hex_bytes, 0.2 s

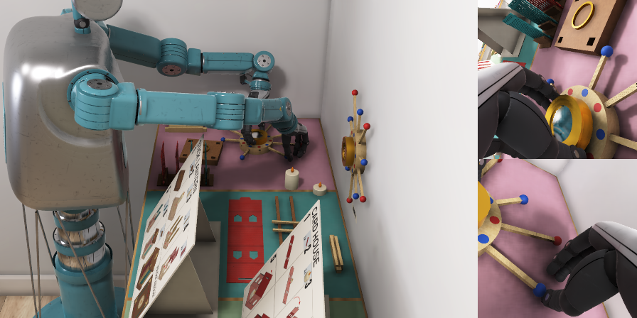R 177 1049 1732, 0 100 0, 68 0 73, 20, tips 11 30 124, 21 64 125, 5 64 125. L 65 1028 1809, 22 97 -12, 48 0 88, 63, tips 15 -7 124, 21 -85 125, 4 -84 125. Base. Camera 1067, 1 52 85, 100 -1 0

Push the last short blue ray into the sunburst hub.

8627FF7F3800800800CB48008008008008008008008008008008008008008008007F6800800800800800800800800800800800800
